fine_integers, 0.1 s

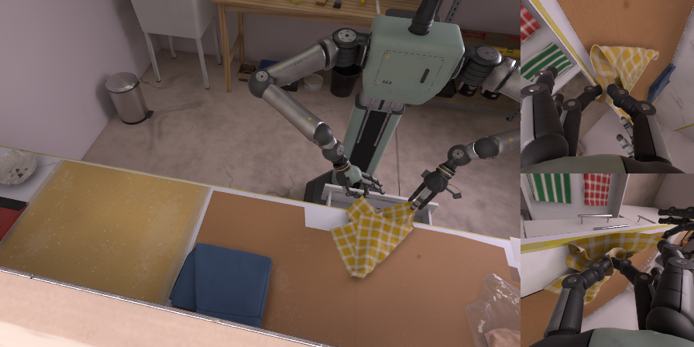R 471 -66 944, 16 61 -77, -28 78 56, 0, tips 0 -3 144, 23 78 145, 0 9 147, -23 77 145. L 470 133 945, 53 -40 -75, 67 -35 66, 0, tips 0 8 145, 23 -77 145, 0 -8 148, -23 -77 145. Base. Camera 1230 -285 1979, -59 -14 -79, -23 97 1
47147,-6579,94442,-3099,27288,9148,0,0,-285,14439,2303,7767,14486,0,873,14712,-2303,7749,14475,46950,13250,94548,21233,12203,3597,0,0,802,14540,2303,-7725,14523,0,-821,14799,-2303,-7733,14546,0,0,0

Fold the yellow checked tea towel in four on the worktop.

47349,-7085,95480,-4264,27123,8501,0,0,1964,13057,2303,7808,14476,0,-2800,12249,-2303,7794,14460,47167,13774,95639,21264,12604,3289,0,0,-506,13934,2303,-7806,14514,0,1302,13693,-2303,-7721,14557,7,-4,-1
